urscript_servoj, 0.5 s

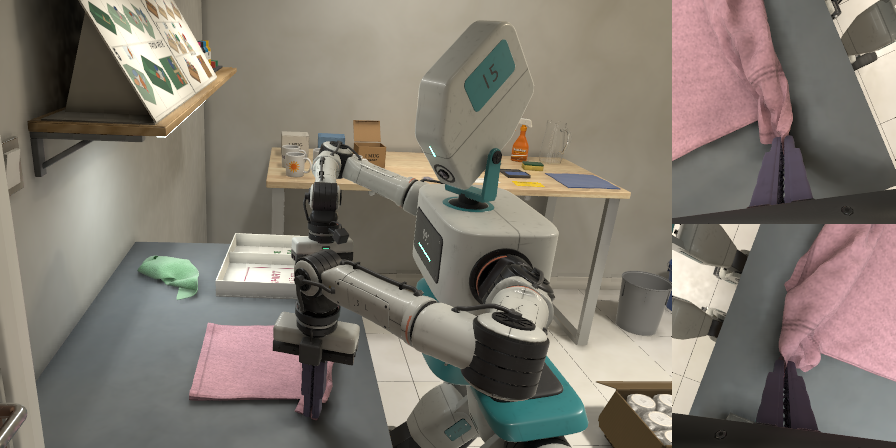R joints 107 35 -95 121 104 -82 -17, 351 -82 25, 1 9 -100, 98 22 3, 3. L joints 117 64 -110 119 106 -85 -55, 385 264 24, 0 -9 -100, -95 30 -2, 3. Torso joints 194. Base. Camera 451 1064 632, -10 -94 -33, -99 9 5
servoj([1.8666, 0.6084, -1.6623, 2.1135, 1.8176, -1.4267, -0.3048]) # right
rq_move(249) # right
servoj([2.0474, 1.1249, -1.9128, 2.0739, 1.8483, -1.4869, -0.9644]) # left
rq_move(249) # left
set_torso([0.194])
set_base([0.000, 0.000, 0.0000])

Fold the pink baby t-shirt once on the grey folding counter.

servoj([1.8644, 0.6069, -1.6618, 2.1069, 1.8232, -1.4294, -0.3098]) # right
rq_move(178) # right
servoj([2.0474, 1.1259, -1.9120, 2.0744, 1.8485, -1.4872, -0.9643]) # left
rq_move(169) # left
